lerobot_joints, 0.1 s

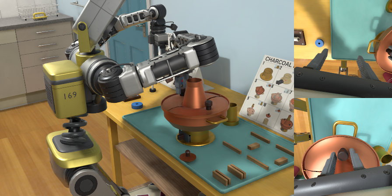R joints 107 19 -98 100 -74 86 -33, 399 -24 188, 0 0 -100, 93 37 0, 36. L joints 107 45 -83 106 -72 105 -121, 401 176 269, 0 0 -100, -10 -100 0, 79. Torso joints 377. Base. Camera -314 -1312 712, 37 86 -35, 91 -42 -6
{"right_j1.pos": 107.2, "right_j2.pos": 19.5, "right_j3.pos": -97.6, "right_j4.pos": 100.1, "right_j5.pos": -74.3, "right_j6.pos": 85.5, "right_j7.pos": -32.9, "right_grip.pos": 33, "left_j1.pos": 107.0, "left_j2.pos": 45.0, "left_j3.pos": -82.8, "left_j4.pos": 106.5, "left_j5.pos": -72.5, "left_j6.pos": 104.6, "left_j7.pos": -120.9, "left_grip.pos": 71, "t1.pos": 377.4, "forward.pos": 0.0, "left.pos": 0.0, "turn_left.pos": 0.0}

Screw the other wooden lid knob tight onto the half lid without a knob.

{"right_j1.pos": 105.2, "right_j2.pos": 19.7, "right_j3.pos": -95.4, "right_j4.pos": 100.1, "right_j5.pos": -75.9, "right_j6.pos": 87.3, "right_j7.pos": -58.5, "right_grip.pos": 33, "left_j1.pos": 106.9, "left_j2.pos": 45.0, "left_j3.pos": -82.8, "left_j4.pos": 106.5, "left_j5.pos": -72.6, "left_j6.pos": 104.5, "left_j7.pos": -120.9, "left_grip.pos": 71, "t1.pos": 377.7, "forward.pos": 0.0, "left.pos": 0.0, "turn_left.pos": 0.0}
